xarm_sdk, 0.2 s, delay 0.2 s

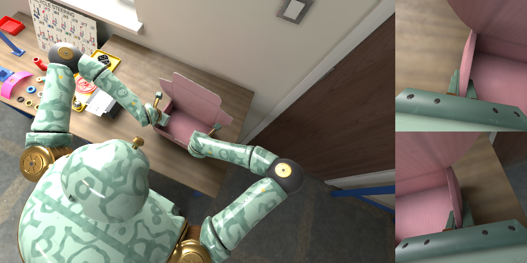R 511 -113 821, 50 -1 -87, -2 -100 0, 8. L 511 117 819, 50 -1 -87, -3 -100 0, 9. Base. Camera 194 -142 1641, 37 9 -93, 48 -87 10
right.set_servo_cartesian([511.0, -113.0, 820.7, 179.7, -29.8, -1.0])
right.set_gripper_position(65)
left.set_servo_cartesian([510.6, 117.4, 819.1, -179.9, -29.9, -1.7])
left.set_gripper_position(68)
base.move(0.0, 0.0, 0.0)

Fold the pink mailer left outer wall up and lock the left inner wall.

right.set_servo_cartesian([511.1, -117.0, 819.6, 179.2, -29.7, -0.4])
right.set_gripper_position(4)
left.set_servo_cartesian([511.6, 119.4, 819.7, -180.2, -29.9, -1.6])
left.set_gripper_position(5)
base.move(13.7, 25.1, -3.8)
